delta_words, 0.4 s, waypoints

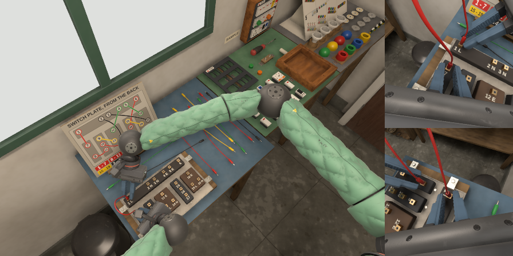R -216 960 293, -12 77 -62, -98 1 20, 17. L -164 960 224, -60 71 37, 53 0 85, 17. Base. Camera 1028, 2 86 52, 100 -2 0

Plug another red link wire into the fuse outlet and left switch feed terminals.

R right 19 up 97 away 69 tipaway 3 L right 66 up 95 near 13 tipnear 3 cw 3 tipright 5 B500500500
